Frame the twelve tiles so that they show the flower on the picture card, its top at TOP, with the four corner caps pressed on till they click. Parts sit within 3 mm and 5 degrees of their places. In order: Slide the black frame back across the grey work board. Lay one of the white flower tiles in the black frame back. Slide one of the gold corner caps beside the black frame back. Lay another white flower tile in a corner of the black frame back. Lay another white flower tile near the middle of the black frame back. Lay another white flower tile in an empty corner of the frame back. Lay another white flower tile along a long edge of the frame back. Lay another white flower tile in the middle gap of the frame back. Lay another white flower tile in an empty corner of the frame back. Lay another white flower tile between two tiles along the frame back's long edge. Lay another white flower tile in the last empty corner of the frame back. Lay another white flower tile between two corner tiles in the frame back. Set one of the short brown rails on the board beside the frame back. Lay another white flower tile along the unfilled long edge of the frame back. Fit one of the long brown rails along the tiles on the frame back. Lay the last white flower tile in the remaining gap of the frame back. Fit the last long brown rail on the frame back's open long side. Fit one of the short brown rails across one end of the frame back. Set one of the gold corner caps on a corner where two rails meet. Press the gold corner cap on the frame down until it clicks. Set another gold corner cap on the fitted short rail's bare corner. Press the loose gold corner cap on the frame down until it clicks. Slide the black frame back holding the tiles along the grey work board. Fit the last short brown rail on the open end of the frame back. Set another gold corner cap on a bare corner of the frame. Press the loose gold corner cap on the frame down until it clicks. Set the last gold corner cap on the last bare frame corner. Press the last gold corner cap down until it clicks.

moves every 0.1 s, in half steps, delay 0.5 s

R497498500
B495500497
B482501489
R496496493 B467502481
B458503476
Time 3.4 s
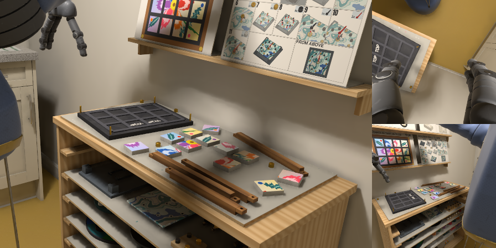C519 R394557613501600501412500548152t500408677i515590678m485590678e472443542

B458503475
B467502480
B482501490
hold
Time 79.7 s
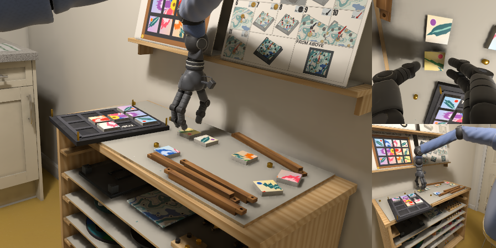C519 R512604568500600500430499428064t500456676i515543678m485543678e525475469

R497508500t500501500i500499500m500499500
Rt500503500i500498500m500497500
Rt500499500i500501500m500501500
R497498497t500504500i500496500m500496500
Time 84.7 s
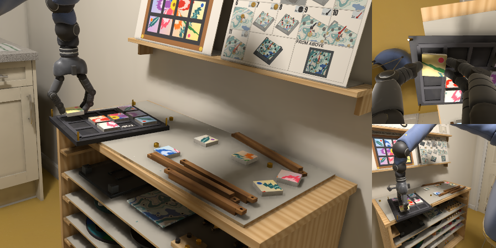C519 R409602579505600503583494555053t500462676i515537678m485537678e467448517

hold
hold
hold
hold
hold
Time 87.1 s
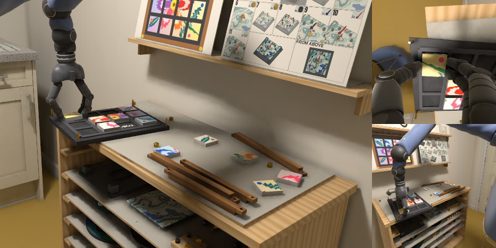C519 R408607580506600503582493557057t500460676i515539678m485539678e465452520

R507478493500506500500t500499500
R524460481500514500500t500497500i500502500m500502500e525472471
R551466463501526501500t500498500e553478456
R576488446500538503500m500502500e582498445
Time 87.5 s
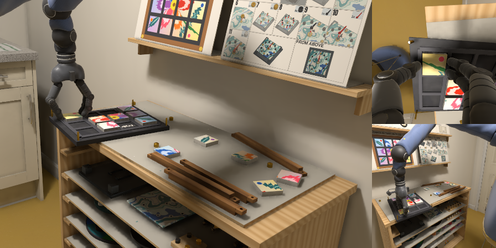C519 R408607580506600503582493558061t500458676i515541678m485541678e465452520

R596498436502548504500e597510435
R606502432500552503500e601512425
R606500432500552503500e594512421
R603500432500554503500
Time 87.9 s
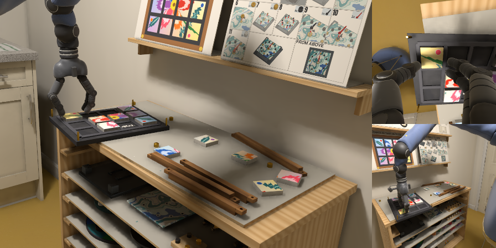C519 R414602576506600503588493548064t500456676i515542678m485542678e471447514

R604500431499554501500
R607502430499552501500e581516406
R606500432499552501500e575516403
R606500429499554501500e572516398
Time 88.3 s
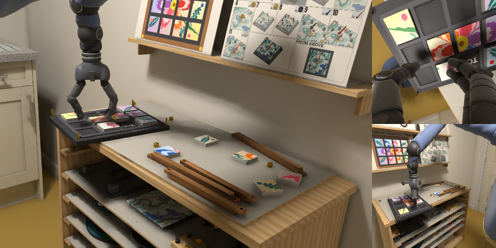C519 R437602561504600503599496512064t500456676i515542678m485542678e493449497

R604500431499554501500e565518396
R604500433497552500500e559518394
R596500439497546500500e548522405
R581500447497540500500e539522418
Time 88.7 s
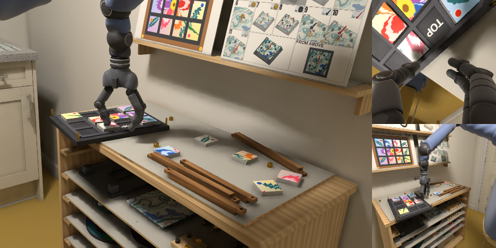C519 R461603546502600502596499470064t500456676i515542678m485542678e512451475

R558500462499530499500e534532435
R536502476499520499500e531544452
R517502488499510499500e523540472
R504498496e514528485
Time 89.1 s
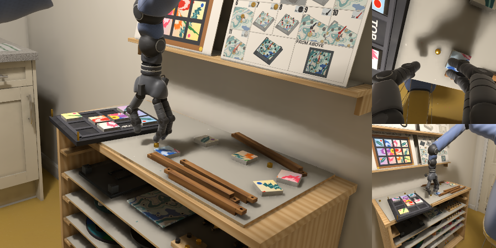C519 R484603531500600500577500436064t500456676i515542678m485542678e525455451

Re507516496
hold
hold
hold
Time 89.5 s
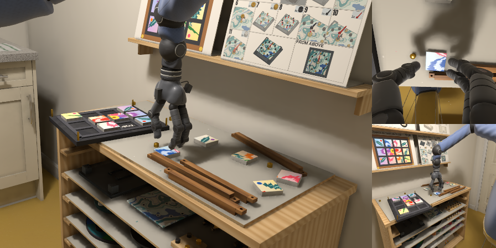C519 R494604525500600500565500424064t500456676i515543678m485542678e532462440

hold
R496512499500502500500e511530497
R493526496e520556494
R494530497501502499500e517558497
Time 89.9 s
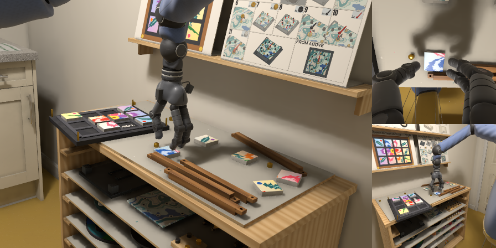C519 R494604524500600500565500424064t500456676i515543678m485542678e532464439

R499524499e513544495
R496516499t500503500i500497500m500497500e511536494
R496510499t500502500i500499500m500499500e510528493
Rt500503500i500497500m500497500e506522497
Rt500500501i500500499m500501500
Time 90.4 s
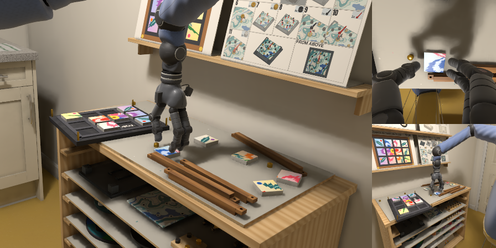C519 R494608524500600499564500423064t500456676i515543678m485542678e535472439

Ri500500499m500501500
Rt500504500i500496500m500496500
Rt500505500m500495500
Rt500506500
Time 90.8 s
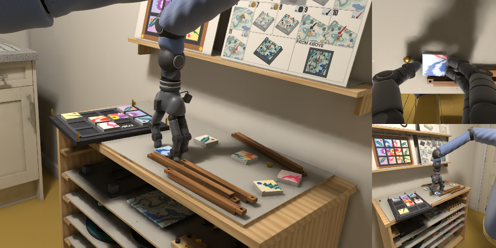C519 R494612524501600500564500423061t500457676i515541678m485541678e536478438

Rt500501500i500500501m500499500
Rt500505499i500497500m500497500
Rt500509498i500493499m500493499
Rt500513497i500490498m500490498
hold
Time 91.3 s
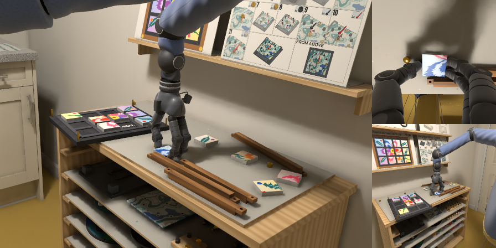C519 R494612524501600500564500423055t500461677i515538678m485538678e536478438

Rt500513497i500490498m500489498
hold
Ri500490498
Rm500490498
hold
R497492500
R496470502500504500500
R495448506500512500500
R486452515500530500500
R479472522501546501500e495494514
R475488529500556503500e495502523
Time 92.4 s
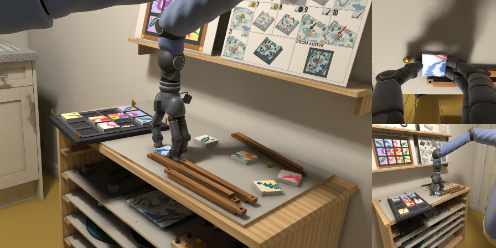C519 R494612524501600500564500423053t500462677i515537678m485537678e536478438

R475494532500562503500e495512528
R475496532501564501500e497514527
R474496530501564501500e497514527
R474494530501562501500e495518528
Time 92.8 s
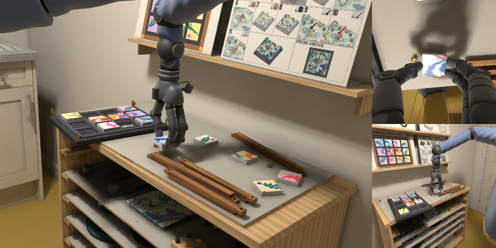C519 R491603527500600501546501411053t500462677i515537678m485537678e535474438

R474496530500562503500e496514524
R473496532502564504500
R474496533500564503500
R475496532500564503500
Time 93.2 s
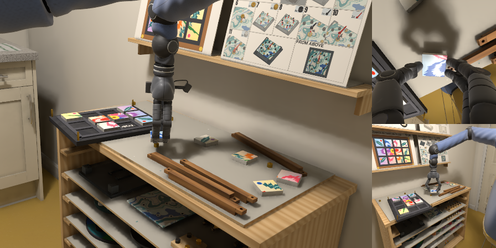C519 R486603534499600502499502400053t500462677i515537678m485537678e534476445

R474496530500564503500e494514527
R474496530502562504500e494512524
R473496532502562504500
R474496530499562504500
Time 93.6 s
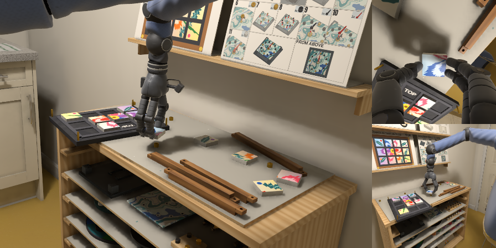C519 R481602542498600503452502412053t500462677i515537678m485537678e533478452

R473496532499564504500
R475496532499564504500e492516526
R474496530500564506500e491514524
R473496532500562506500
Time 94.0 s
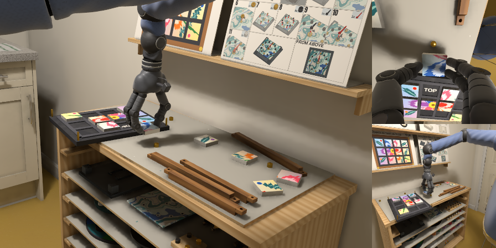C519 R476602549497600505416500445053t500462677i515537678m485537678e531481457

R474496530499562504500
R474496530499564504500
R473496532499564507500e492516523
R474496530499564507500
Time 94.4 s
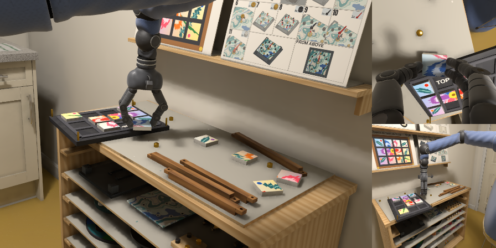C519 R470602556495600506400496492053t500462677i515537678m485537678e529484464

R475494529497562506500
R477496528497554506500
R479498525499548504500e489498520
R485496516500536503500e486478517
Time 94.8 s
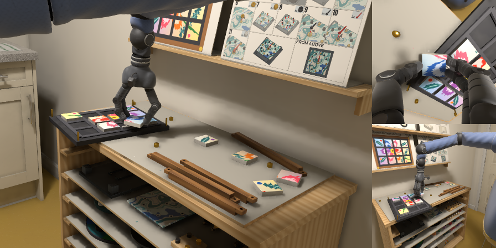C519 R465602563494600508408492539053t500462677i515537678m485537678e527488470

R489494509500522503500e492482509
R493496504501510501500
R499498501500504500500
hold
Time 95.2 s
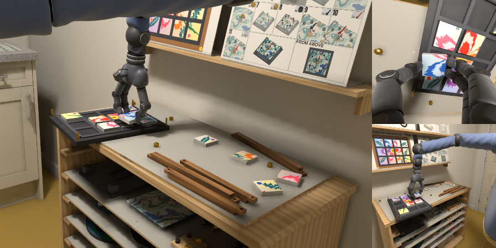C519 R461602569493599509434489574053t500462677i515537678m485537678e524489476

R497498500
hold
hold
hold
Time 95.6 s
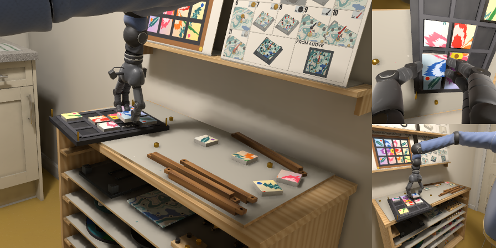C519 R459601571493599509442489581053t500462677i515537678m485537678e523487477

R496508499501502499500
R496518499503502497500
R496520499
R497516500
R497510500
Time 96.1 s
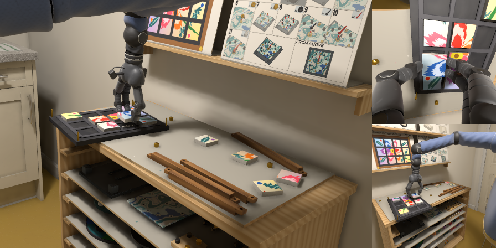C519 R459601571493599509442489581053t500462677i515537678m485537678e523487477

R497506500t500509498i500492498m500492498
Rt500503500i500497500m500497500
Rt500499500i500501500m500501500
Rt500498500i500502500m500502500
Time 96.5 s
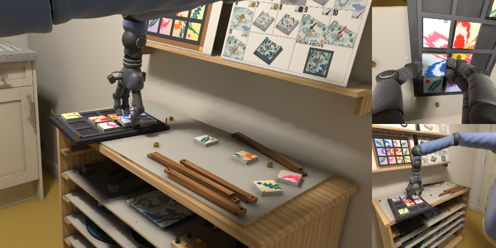C519 R459606571495599510443488581053t500462677i515537678m485537678e523489478

Rt500496500i500503500m500503500
hold
Ri500502500m500502500
Ri500501500m500501500
Rt500498500
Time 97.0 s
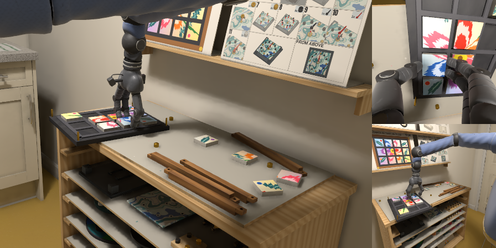C519 R459607571495599510443489581056t500461677i515539678m485539678e523490478

hold
hold
R511478494
R528462488499498499500t500497500i500503500m500502500
R556468481t500498500i500502500e516478463
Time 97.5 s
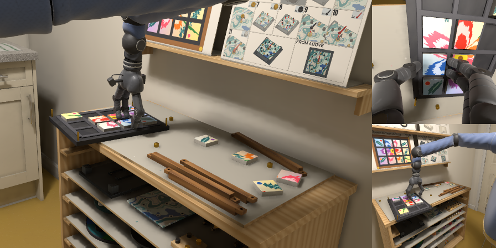C519 R459607571495599510443488581061t500457677i515541678m485541678e523490478

R580486477497496497500t500499500
R598496472496494496500
R604500472494494497500
R604502472494496497500e519500457
R604502472496494496500e514494461
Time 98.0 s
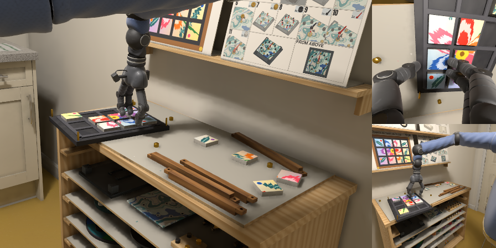C519 R466602569495599510442489581065t500455677i515542678m485542678e525486473

R604500472496494496500e514496461
R604500472496496496500e513502466
R601500472496496496500e509498473
R594502473496494496500
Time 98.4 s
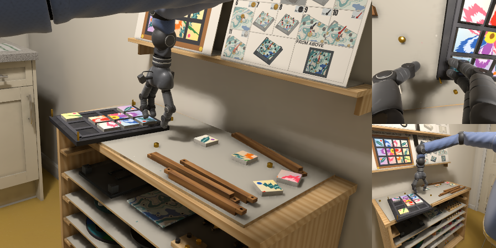C519 R489602562496600506439493579065t500455677i515543678m485543678e531486461

R572504480497496494500
R546504486498498496500
R521502495
R504500498499500499500
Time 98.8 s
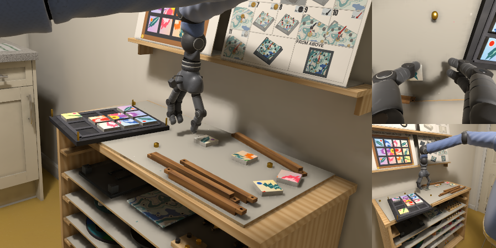C519 R513603556498600502435497576065t500455677i515543678m485543678e534484453

R499498499
hold
R497496500
R497496500
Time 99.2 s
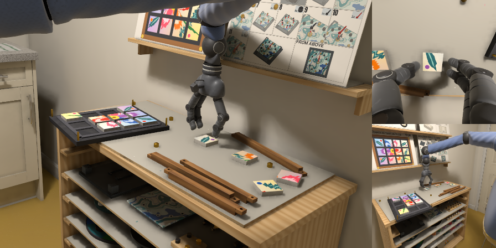C519 R525604553499600501434499575065t500455677i515543678m485543678e535485449

hold
hold
hold
hold
hold
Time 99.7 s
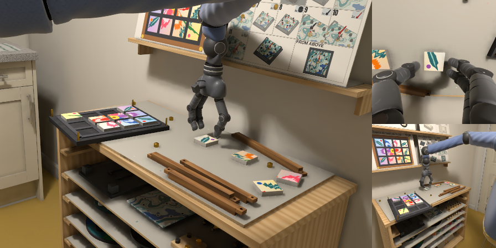C519 R525604553500600500434500575065t500455677i515543678m485543678e535485450

R497496500
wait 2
R496510499500500497500
R496524499
R497526500501500499500
R499522501i500499500m500499500
R499514499t500503500i500497500m500497500
R497508497t500502500i500499500m500498500
Rt500504500i500497500m500497500
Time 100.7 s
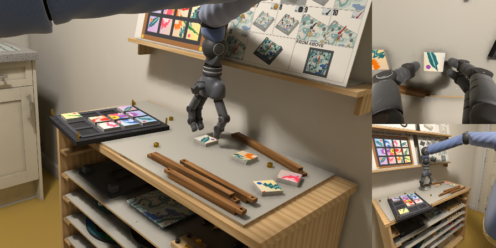C519 R525607553501600500434501575065t500455677i515543678m485543678e535486451

R497500500t500501500i500500499m500500499
Rt500504500i500496500m500496500
Rt500505500i500495500m500495500
hold
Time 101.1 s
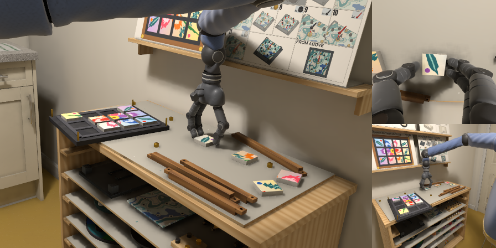C519 R525611553501600501434500575062t500457677i515541678m485541678e535489451

Rt500501500i500499500m500499500
Rt500505499i500497499m500497499
Rt500510498i500494499m500494499
Rt500513497i500491498m500491498
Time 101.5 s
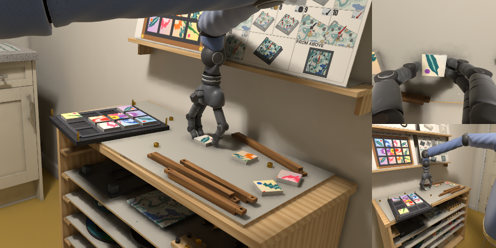C519 R525612553501600501434500575056t500460677i515539678m485539678e535489451

hold
Rt500512497i500490498m500490498
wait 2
R496466499500498500500e497482500
R490438499500494500500
R470446499499476499500
R448474497499456499500
R435488499499444499500
R429494499497438500500e488482524
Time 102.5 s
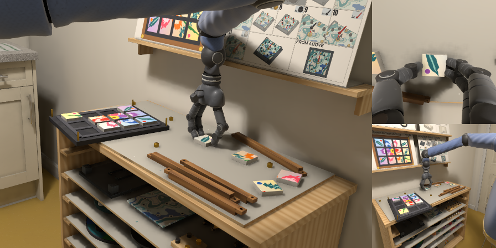C519 R525611553501600500434500575053t500462676i515537678m485537678e535487450

R425498498497436500500e487480526
R422496498497434500500e488484524
R425496498497434500500e487490529
R425498498499434501500e484488532
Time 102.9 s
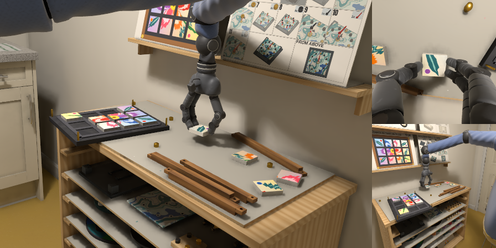C519 R517602553502600501418501557053t500462676i515537678m485537678e534482452

R424498499499434501500
R424496496499434501500
R424496496496434502500
R425496498496436502500e477484539
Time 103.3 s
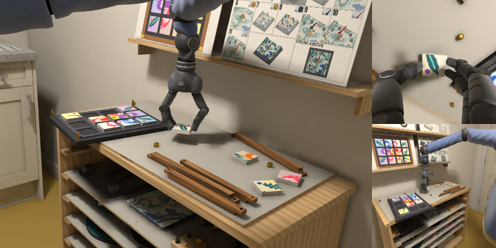C519 R501602552502600499401502510053t500462676i515537678m485537678e530477458

R424496499499436501500e476482537
R424496499499434501500e478484535
R425498498497434503500e476490540
R425498498497434503500e473490540
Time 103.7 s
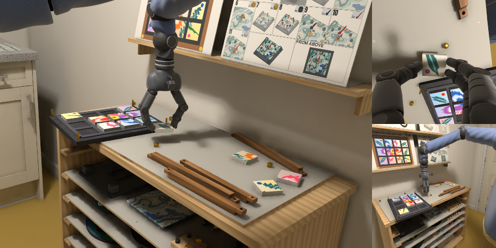C519 R485602552503600499409502459053t500462676i515537678m485537678e526474465

R425498498497434503500e470486540
R425496498497434503500e469488542
R425496498499434501500
R424498496499434501500
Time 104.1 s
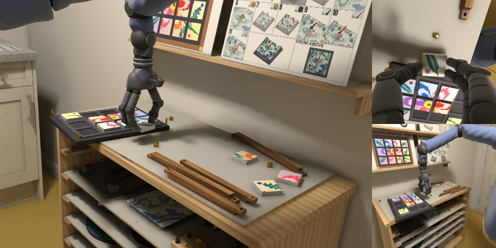C519 R469602552503600498440500420053t500462676i515537678m485537678e520469474

R425498498497436503500
R426498499497436503500e460488545
R433498498497442503500
R443496499497452503500
